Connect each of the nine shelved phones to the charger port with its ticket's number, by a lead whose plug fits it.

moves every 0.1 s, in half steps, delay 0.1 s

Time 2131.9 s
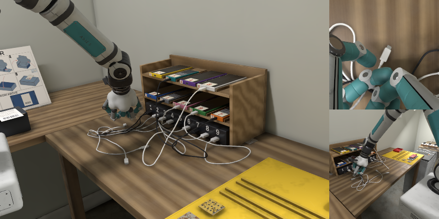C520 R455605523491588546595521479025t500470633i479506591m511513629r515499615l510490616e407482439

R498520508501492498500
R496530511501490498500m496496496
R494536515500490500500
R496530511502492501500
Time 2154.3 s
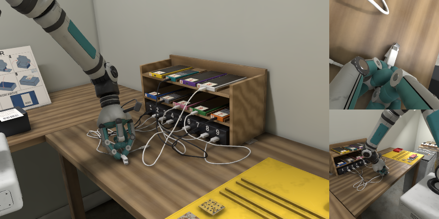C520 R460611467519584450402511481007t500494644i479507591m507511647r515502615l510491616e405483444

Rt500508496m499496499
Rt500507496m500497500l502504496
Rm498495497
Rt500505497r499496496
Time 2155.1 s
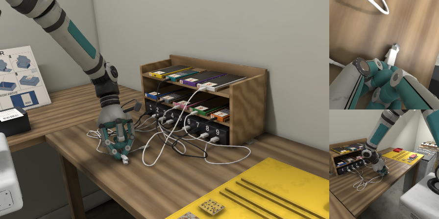C520 R460611467519584450402511481006t500495644i479507591m507510648r515503615l509493616e405483444

hold
hold
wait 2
R499498497
R499496497
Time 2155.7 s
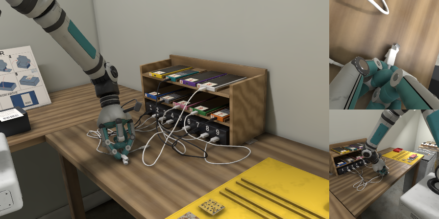C520 R460611467519584450402511481006t500494644i479507591m507510648r515503615l509492616e405483444

R499490497
R499484497
R499488497
hold
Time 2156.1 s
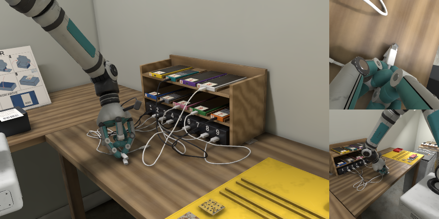C520 R459609467519584450402511481006t500494644i479507591m507510648r515503615l509492616e404482443

hold
R498486499
R497472501
R499458502500496500500
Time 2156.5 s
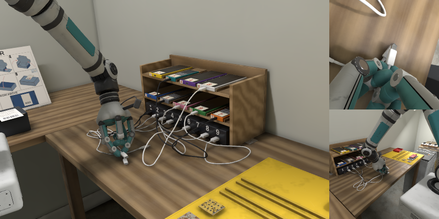C520 R459608467519584450402511481006t500494644i479507591m507510648r515503615l509492616e403482442

R503448504500492500500
R509446509498482499500
R516448513497472501500
R522450514496466500500
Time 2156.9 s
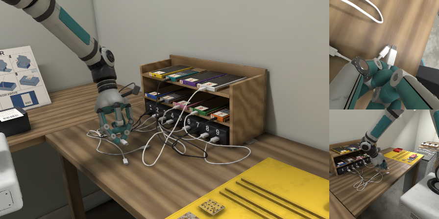C520 R461596469524584451405511471006t500494644i479507591m507510648r515503615l509492616e398478436

R523452513496464500500
R522456514496464500500
R522462514497464498500
R522470514497464498500
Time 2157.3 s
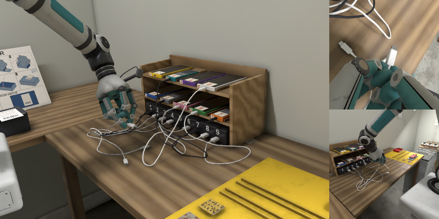C520 R466587472535583456415509449006t500494644i479507591m507510648r515503615l509492616e395476432

R523478513498464499500
R524482514498464499500
R523482515497464496500
R522480514497464496500
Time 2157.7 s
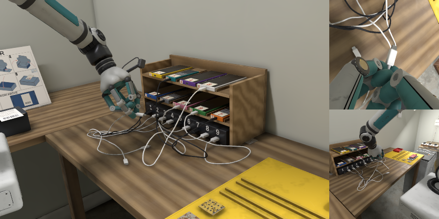C520 R472582477548581467435509425006t500494644i479507591m507510648r515503615l509492616e391475428

R522482514497464496500
R523482513499464497500
R523482513499464497500
R523480513497464496500
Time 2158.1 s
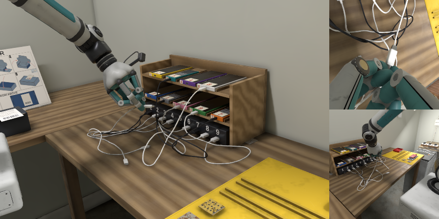C520 R476578480556580479455508411006t500494644i479507591m507510648r515503615l509492616e389474425

R523480513497464496500
R524480514499464497500
R524476514499464497500
R523474513500464496500
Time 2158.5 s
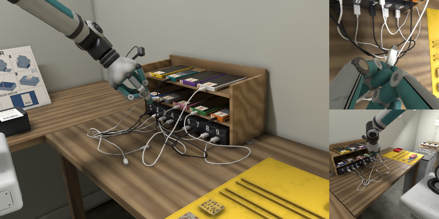C520 R483574485562578496484507401006t500494644i479507591m507510648r515503615l509492616e387473420

R523472513500462496500
R524472514499464497500
R526474515499466497500
R534482521502474497500
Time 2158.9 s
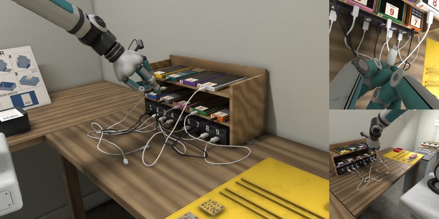C520 R488568489563577513512506401006t500494644i479507591m507510648r515503615l509492616e385473417

R540490527501486498500
R543500531500494500500
R541508530
R530514524
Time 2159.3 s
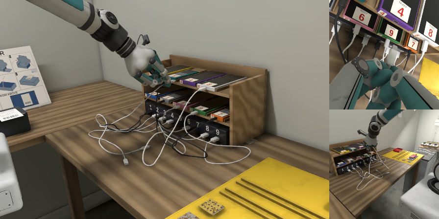C520 R497567496562576519522506403006t500494644i479507591m507510648r515503615l509492616e392474423

R519518515
R512516507
R509510505501500498500
hold
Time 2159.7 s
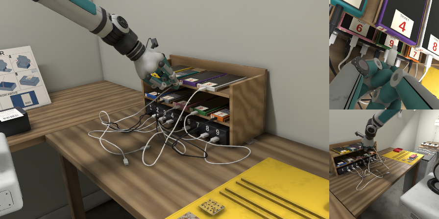C520 R501571499562576519522507403006t500494644i479507591m507510648r515503615l509492616e396475426

R499500497
hold
hold
R501498498
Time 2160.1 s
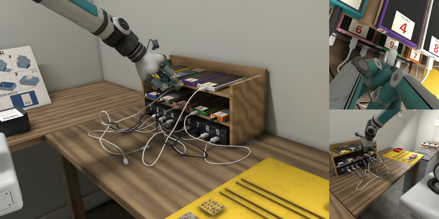C520 R501571500563575519522506403006t500494644i479507591m507510648r515503615l509492616e396476427

R503498499
R503498499
R504498497
R505498498
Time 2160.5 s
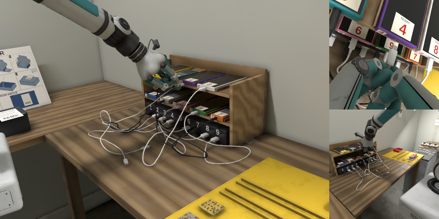C520 R502571500563576519522506403006t500494644i479507591m507510648r515503615l509492616e397476427

R504498500
R504498500
R504498500
R504498500
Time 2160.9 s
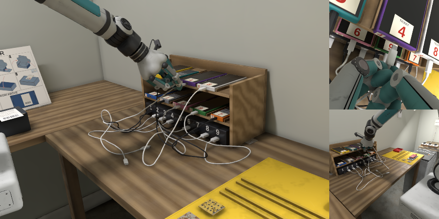C520 R503571501563576519522506403006t500494644i479507591m507510648r515503615l509492616e398476428

hold
R501498498
R501498498
R503498499
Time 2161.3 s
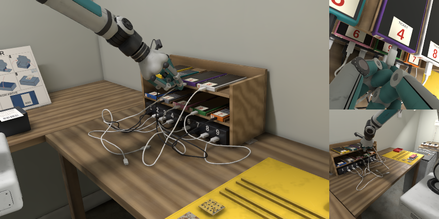C520 R504571501563576519522507403006t500494644i479507591m507510648r515503615l509492616e398476428

hold
R501498498
R503498499
hold
R503498499t500503498
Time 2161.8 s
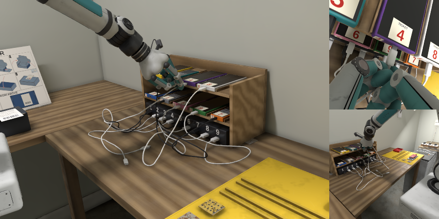C520 R504572501563576519522506403006t500495644i479507591m507510648r515503615l509492616e399476429

R504496500t500505497
Rt500507496
Rt500508496
hold
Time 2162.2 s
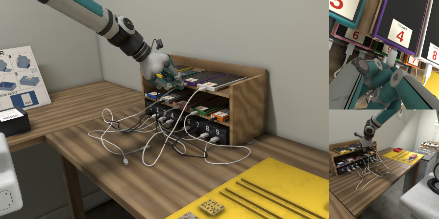C520 R505571502563576519522506403005t500496643i479507591m507510648r515503615l509493616e399477429

Rt500503498
hold
hold
hold
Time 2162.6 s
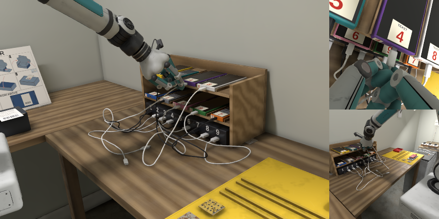C520 R505571502563576519522506403005t500497643i479507591m507511648r515503615l509493617e399477429

hold
hold
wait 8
R503496499498498499500
R503494499
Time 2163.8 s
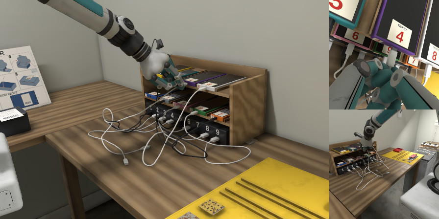C520 R505571502563576519522506403005t500497643i479507591m507511648r515503615l509493617e399477429

R503494499499498497500
R503496499499498497500
R504498500497498496500
hold
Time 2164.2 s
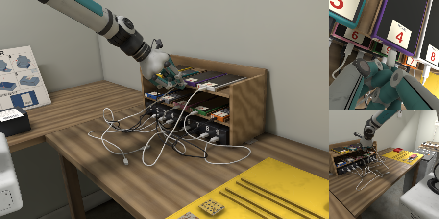C520 R505571502563575519524505403005t500497642i479507591m507511648r515503615l509493616e399477429

R503498502
R503498504499498497500
R503496504497498496500
hold
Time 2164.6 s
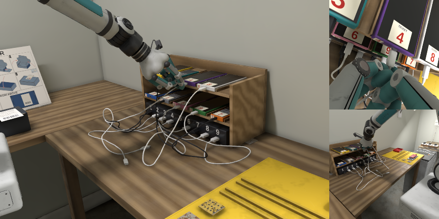C520 R505571502565574518525502403005t500497642i479507591m506511648r515503615l509493616e399477429

R505494503498498499500
R506494501498498499500
R506496501499498497500
hold
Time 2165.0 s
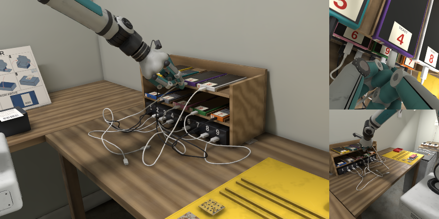C520 R505571502565574517525500403005t500497642i479507591m506511648r515503615l509493616e399477430

hold
Rt500501500r499494495l503506494
R505496503499498497500t500501499
Rt500502498
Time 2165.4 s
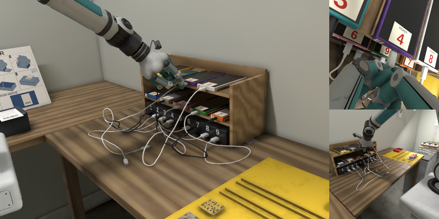C520 R505571502565574517526500403005t500497642i479507591m506511648r515503615l509493616e399477430

R508498502499498497500
R508498502497498496500t500503498
R505498503t500501499
R505498503498498499500
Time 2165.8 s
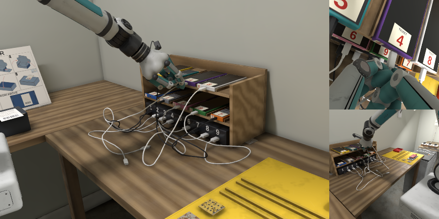C520 R506571502566573517527497404004t500497641i479507591m506511648r515503615l509493616e399477430

R505498503498498499500
R504498505499498497500
R504496505497498496500
hold
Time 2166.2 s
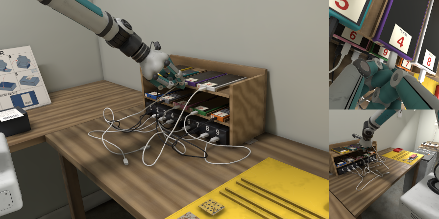C520 R506571503567572516528495404004t500497641i479507591m505512647r515503615l509493616e400477431

R505496503499498497500
hold
R505498503
hold
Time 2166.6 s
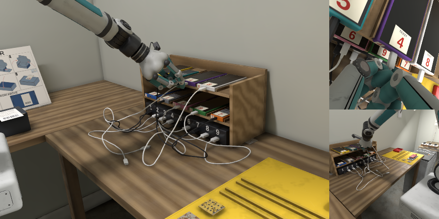C520 R506571503568572515528494404004t500497640i479507591m505512647r515503615l509493616e400477431

R505498503500498500500
hold
hold
hold
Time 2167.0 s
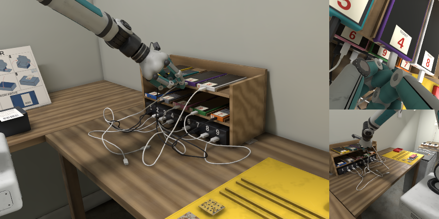C520 R506571503568572515529493404004t500497640i479507591m505512647r515503615l509493616e400477431

R507498504499498497500
hold
hold
R509498505498498499500
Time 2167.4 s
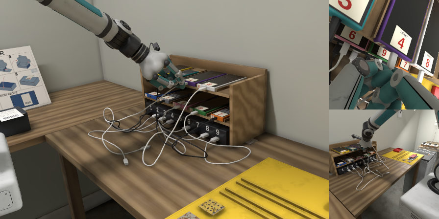C520 R506571503569571515529492405004t500498640i479507591m504512647r515503615l509493616e400477431

R509498505499496497500
Rt500501501
Rt500502500
Rt500503498
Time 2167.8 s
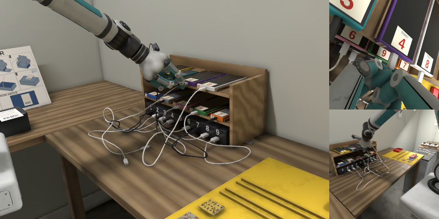C520 R506571503569571516530491405004t500498640i479507591m504513647r515503615l509493617e400477431

Rt500500499
R510498503500500500500t500497501
Rt500496502
hold
Rt500502498l502505495
R506496501505500503500
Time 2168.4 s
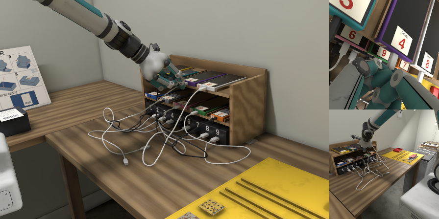C520 R506572503569571515530491405004t500497640i479507591m504512647r515503615l509493617e400477431

R504494500510502508500r499495496
R503496499511502509500t500503497
R501496498512502507500t500505497
R498496495512502507500t500506496
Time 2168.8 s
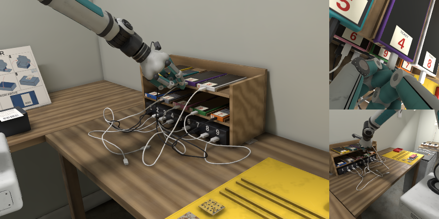C520 R506571503566573518529497404004t500497639i479507591m504512647r515503615l509493617e400477430

R498494495511502509500
hold
R497496496503500502500t500504497
Rt500505497
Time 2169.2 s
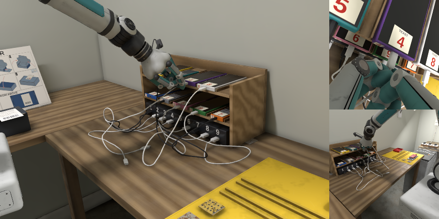C520 R506571503562575522528505404004t500498639i479507591m505512648r515503615l509493617e399477429

Rt500506496
Rt500496501m502502500
Rt500495501
Rm504501500
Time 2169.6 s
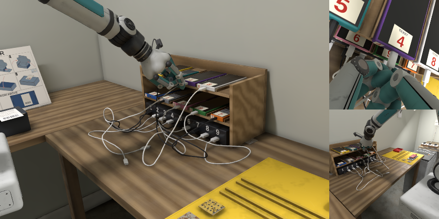C520 R505571503562575522528506404007t500495640i479507591m506513648r515503615l509493617e399477428

Rt500495501m505500500
Rt500495501m503501500
Rt500495501m502502500
Rt500495501m501503500
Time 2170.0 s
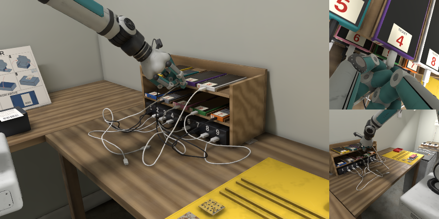C520 R505571503562575522528506404011t500491640i479507591m510513648r515503615l509493617e399477428

Rt500495501m501503500
Rt500495501m502502500
Rt500495501m502502500
Rt500495501m502502500
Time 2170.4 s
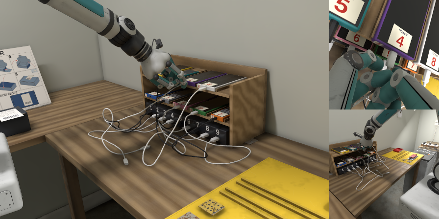C520 R505571503562575522528506404017t500485642i479507591m511516647r515503615l509493617e399477429

Rt500495501m502502500
Rt500495501m502502500
R500496496499502502500t500486500m504505499r496485485l507512483
R493488492498504508500t500487500
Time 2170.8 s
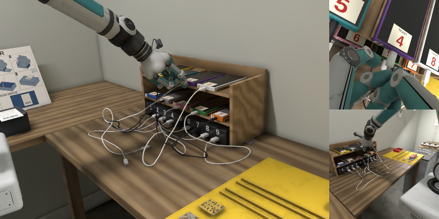C520 R505571503562575522527506404024t500478643i479507591m513519647r514503615l509493617e399477428

R485478485498506512500t500491499
R480474482496506516500t500499497
R482476483496506516500t500502496
R490484490t500503496
